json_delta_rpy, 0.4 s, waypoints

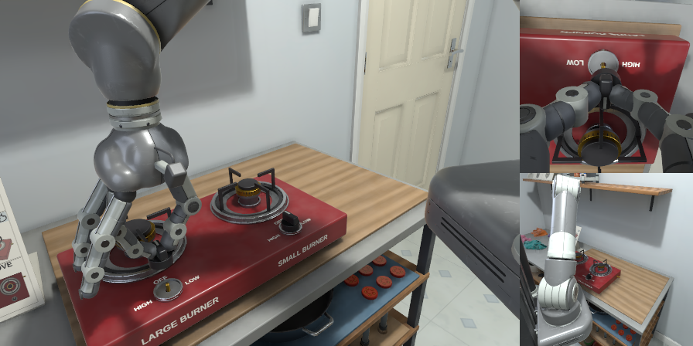R 143 572 994, -2 4 -100, -51 86 5, 6, tips 0 -17 175, 30 100 175, 0 12 176, -30 95 176. Base. Camera -275 455 1289, 90 -8 -43, -12 -99 -6

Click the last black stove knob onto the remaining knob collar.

{"arm": {"position": {"x": 0.1, "y": -0.1, "z": -12.1}, "rotation": {"roll": 0.0, "pitch": 0.5, "yaw": 1.0}, "grip": 0.00, "thumb": {"thumb_x": 0.0, "thumb_y": 20.5, "thumb_z": -9.2}, "index": {"index_x": 0.0, "index_y": -0.4, "index_z": 0.2}, "middle": {"middle_x": 0.0, "middle_y": -28.7, "middle_z": -15.6}, "ring": {"ring_x": 0.0, "ring_y": 0.1, "ring_z": -0.1}}}
